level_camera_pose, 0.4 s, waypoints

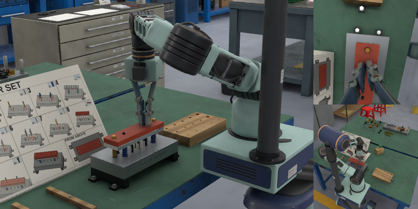R -42 520 1438, 0 100 0, 95 0 -32, 6. Base. Camera 1484, 0 32 95, 100 1 0
R490630609500600500595500468006 B500500500

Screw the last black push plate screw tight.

R490630609500600500574500433000
